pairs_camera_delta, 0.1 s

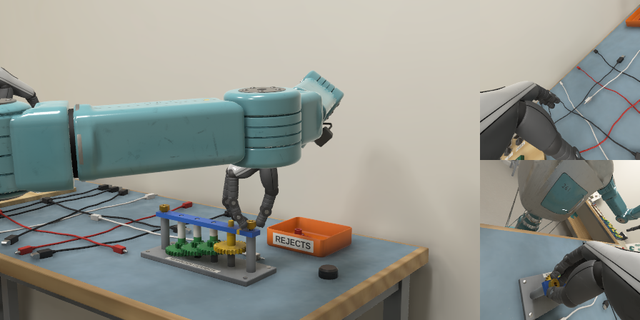R 18 96 1045, 0 98 17, -100 1 -1, 11, tips 16 33 125, 24 60 126, 6 58 126. L -448 -54 1299, 0 98 17, -62 14 -77, 96, tips 15 12 123, 21 -106 124, 4 -106 125. Base. Camera 375, -1 -98 -17

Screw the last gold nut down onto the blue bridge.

R: position x=+0 y=+0 z=-1 rotation rx=+0.0 ry=+8.6 rz=+1.0 grip=-11 thumb thumb_x=+0 thumb_y=+8 thumb_z=-2 index index_x=-1 index_y=-7 index_z=-1 middle middle_x=+0 middle_y=-3 middle_z=-2 | L: position x=+0 y=-1 z=-1 | base forward=+0 left=+0 turn_left=+0.0
